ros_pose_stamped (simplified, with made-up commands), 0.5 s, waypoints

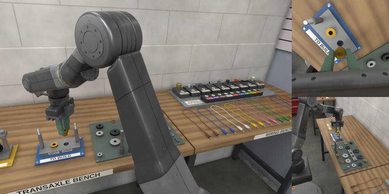R 550 250 89, 0 0 -100, 83 -56 0, 27. Base. Camera -138 215 564, 82 -36 -45, -38 -92 6
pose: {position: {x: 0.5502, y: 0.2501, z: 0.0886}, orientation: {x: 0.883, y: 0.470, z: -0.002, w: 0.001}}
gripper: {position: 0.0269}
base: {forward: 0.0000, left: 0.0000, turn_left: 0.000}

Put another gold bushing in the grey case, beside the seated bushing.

pose: {position: {x: 0.5488, y: 0.2519, z: 0.0685}, orientation: {x: 0.882, y: 0.469, z: 0.022, w: 0.044}}
gripper: {position: 0.0012}
base: {forward: -0.0001, left: 0.0002, turn_left: 0.000}
